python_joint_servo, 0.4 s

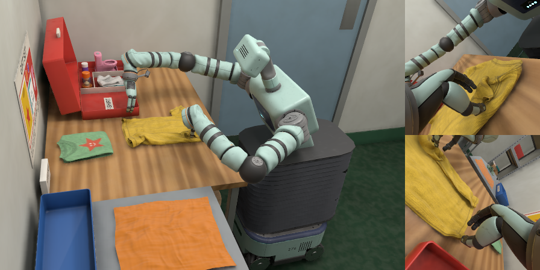R joints 120 50 -68 50 145 -89 -36, 752 -129 850, 17 0 -99, 8 100 1, 23, tips 13 21 104, 18 57 105, 3 57 105. L joints 97 63 -48 107 142 -75 -18, 527 45 822, -4 -24 -97, 17 95 -24, 36, tips 13 -15 104, 18 -63 105, 4 -64 105. Torso joints 30. Base. Camera 917 1317 1671, -27 -79 -55, -96 28 7
right.servo_j([2.087, 0.878, -1.195, 0.868, 2.529, -1.559, -0.631])
right.gripper.move(0.023)
right.move_thumb(0.013, 0.021, 0.104)
right.move_index(0.018, 0.057, 0.105)
right.move_middle(0.003, 0.057, 0.105)
left.servo_j([1.685, 1.108, -0.844, 1.875, 2.474, -1.308, -0.306])
left.gripper.move(0.036)
left.move_thumb(0.013, -0.015, 0.104)
left.move_index(0.018, -0.063, 0.105)
left.move_middle(0.004, -0.064, 0.105)
torso.move(0.030)
base.move(0.000, 0.000, 0.000)

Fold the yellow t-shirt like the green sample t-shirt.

right.servo_j([2.059, 0.767, -1.105, 0.683, 2.502, -1.658, -0.749])
right.gripper.move(0.022)
right.move_thumb(0.013, 0.022, 0.104)
right.move_index(0.018, 0.056, 0.105)
left.servo_j([1.661, 1.099, -0.849, 1.876, 2.453, -1.296, -0.321])
left.move_thumb(0.013, -0.014, 0.105)
left.move_index(0.018, -0.062, 0.105)
torso.move(0.031)
